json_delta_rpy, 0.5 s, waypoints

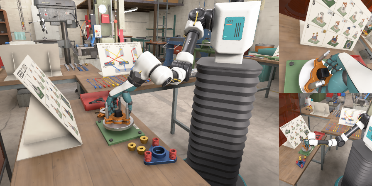R 575 -374 65, 4 1 -100, 21 -98 0, 52, tips 15 15 124, 21 84 125, 4 79 125, -12 75 122, -28 77 110. Base. Camera 1135 -44 373, -87 -38 -33, -40 92 1

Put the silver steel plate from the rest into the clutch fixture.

{"arm": {"position": {"x": 0.0, "y": -0.2, "z": 0.5}, "rotation": {"roll": 0.1, "pitch": 0.0, "yaw": 0.0}, "grip": 0.79, "thumb": {"thumb_x": -0.1, "thumb_y": -12.6, "thumb_z": 0.2}, "index": {"index_x": 0.0, "index_y": 7.4, "index_z": 0.2}, "middle": {"middle_x": 0.0, "middle_y": 12.6, "middle_z": 0.1}, "ring": {"ring_x": 0.0, "ring_y": 16.0, "ring_z": 0.0}, "little": {"little_x": 0.8, "little_y": 15.6, "little_z": -2.2}}, "base": {"forward": -0.4, "left": 0.0, "turn_left": 0.0}}
